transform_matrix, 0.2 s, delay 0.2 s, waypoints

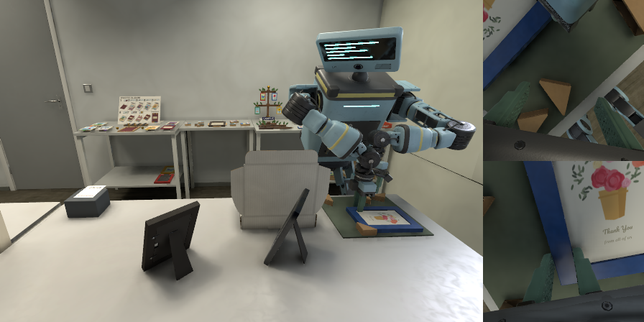R 459 -120 36, -4 -1 -100, 100 -4 -4, 26. L 363 -43 75, 9 -16 -98, -86 -51 1, 84. Base. Camera 1326 -647 536, -94 7 -32, 8 100 0
right matrix: 0.041 0.998 -0.044 0.459 0.999 -0.041 -0.007 -0.120 -0.009 -0.044 -0.999 0.036; gripper: 0.026
left matrix: 0.500 -0.862 0.086 0.363 -0.847 -0.507 -0.160 -0.043 0.181 0.007 -0.983 0.075; gripper: 0.084
base: 0.000 0.000 0.000

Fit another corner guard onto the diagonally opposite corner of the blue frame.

right matrix: 0.043 0.998 -0.047 0.459 0.999 -0.043 -0.006 -0.120 -0.008 -0.047 -0.999 0.038; gripper: 0.015
left matrix: 0.499 -0.862 0.091 0.362 -0.847 -0.507 -0.158 -0.043 0.182 0.002 -0.983 0.076
